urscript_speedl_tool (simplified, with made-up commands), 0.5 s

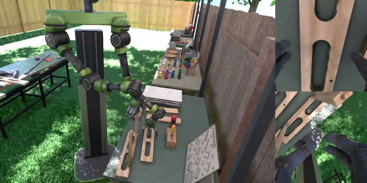R 1 710 1008, -26 96 -7, -68 -23 -70, 14, tips 0 -16 146, 12 15 147, -12 15 146. L 159 1035 1216, 0 100 -1, -99 0 12, 104, tips 0 61 146, 12 -60 147, -12 -60 147. Base. Camera 1867, 3 46 89, 100 -6 0

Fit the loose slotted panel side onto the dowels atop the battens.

right: speedl(in_tool([0.000, 0.000, 0.000, 0.00, 0.00, 0.00]), a=5)
right: rq_move(227)
right: set_thumb([0.000, 0.000, 0.000])
right: set_index([0.000, 0.000, 0.000])
right: set_middle([0.000, 0.000, 0.000])
left: speedl(in_tool([-0.001, -0.001, 0.011, 0.00, 0.00, 0.00]), a=5)
left: rq_move(46)
left: set_thumb([0.000, 0.000, 0.000])
left: set_index([0.000, 0.000, 0.000])
left: set_middle([0.000, 0.000, 0.000])
set_base([0.000, 0.000, 0.000])
